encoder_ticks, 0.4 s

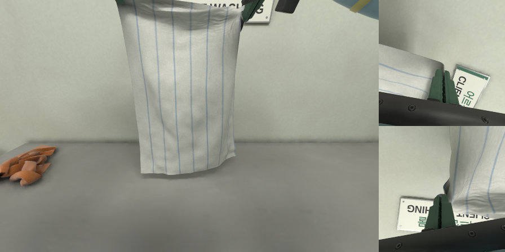R joints 158 17 -69 59 -123 80 -162, 706 -155 525, 93 1 -38, -14 94 -31, 2. L joints 160 14 -63 51 54 -83 -57, 702 172 558, 92 1 -38, 38 2 92, 2. Torso joints 277. Base. Head 0 24. Camera 251 0 411, 91 0 -41, 0 -100 0
3845,2245,1267,2725,651,2963,209,2,3865,2210,1333,2632,2661,1105,1394,2,277,0,0,2048,2047,2324

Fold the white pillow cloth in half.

3844,2243,1266,2720,649,2961,207,2,3864,2209,1332,2628,2660,1108,1392,0,277,3,0,2048,2047,2323
